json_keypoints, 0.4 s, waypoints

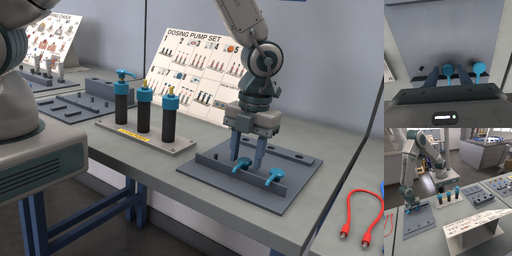R 398 -371 34, 0 0 -100, -2 -100 0, 46. Base. Camera -199 -610 339, 78 51 -36, 57 -82 8
{"arm": {"points": [398.1, -371.4, 154.1, 398.6, -338.3, 34.1, 397.6, -404.7, 34.2]}, "base": [0.0, 0.0, 0.000]}

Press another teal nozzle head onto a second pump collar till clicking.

{"arm": {"points": [398.1, -371.4, 154.2, 398.5, -351.4, 34.2, 397.9, -391.7, 34.2]}}
